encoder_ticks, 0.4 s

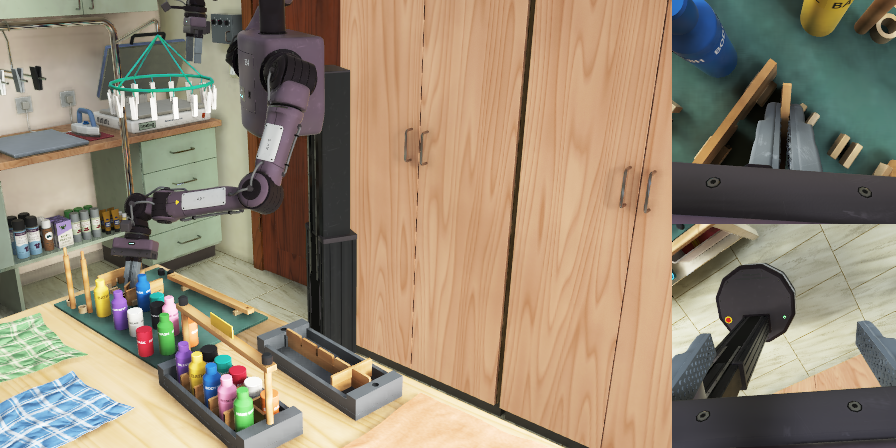R joints 46 142 12 140 -82 74 133, 223 -285 565, 12 6 -99, 2 -100 -6, 110. L joints 22 19 -52 80 7 -87 -82, 514 162 47, 27 42 -87, 84 -54 0, 5. Torso joints 925. Base. Camera 636 1920 827, -35 -87 -34, -93 37 0
2575,3664,2190,3643,1120,2885,3561,110,2297,2261,1452,2954,2123,1058,1114,5,925,0,0,2048

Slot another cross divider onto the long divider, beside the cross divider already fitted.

2576,3665,2190,3643,1119,2886,3562,110,2285,2304,1495,3092,2100,966,1093,0,925,0,0,2048
